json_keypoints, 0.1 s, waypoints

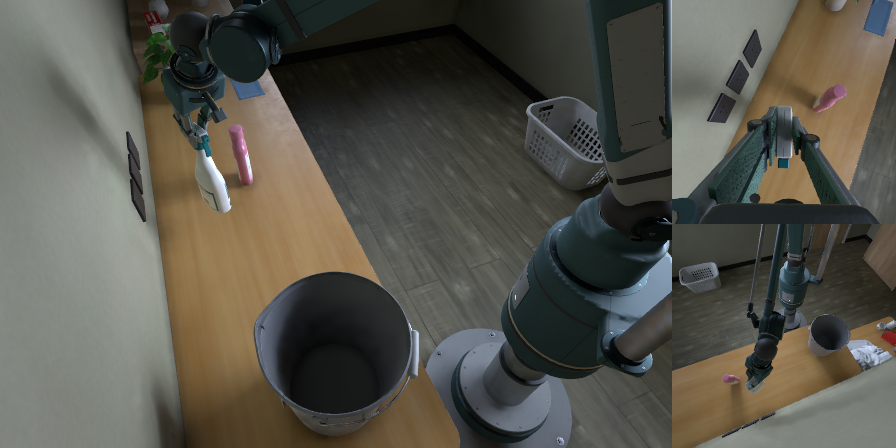R 1000 140 1089, 39 -16 -90, -39 -92 0, 24. Camera 346 758 1714, 27 -59 -76, -91 -41 0
{"arm": {"points": [952.4, 159.7, 1198.0, 1008.3, 160.0, 1089.6, 991.2, 120.0, 1089.4]}}

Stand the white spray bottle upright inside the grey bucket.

{"arm": {"points": [901.0, 188.9, 1247.1, 954.6, 183.9, 1138.9, 944.7, 157.1, 1139.0]}}
